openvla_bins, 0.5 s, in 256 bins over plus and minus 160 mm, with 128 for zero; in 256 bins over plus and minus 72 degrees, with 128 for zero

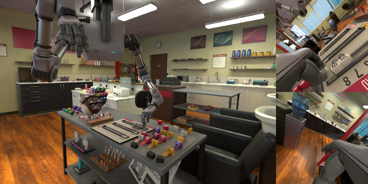R -203 -142 527, 12 98 12, 48 5 -88, 96, tips 15 -12 123, 26 105 124, 5 106 125, -16 106 122, -40 102 103. L 57 232 1114, -12 99 -12, 68 17 71, 11, tips 15 -33 124, 22 -60 125, 5 -59 126, -12 -42 56, -28 -39 51. Base. Camera 431, 1 -99 -13

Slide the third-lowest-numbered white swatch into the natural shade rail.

128 128 128 128 128 128 255 128 128 128 128 128 128 128 128 128 128 128 128 128 128 128 128 134 130 117 134 122 0 128 128 128 128 128 128 128 128 128 128 128 128 128 128 128 128 128 128
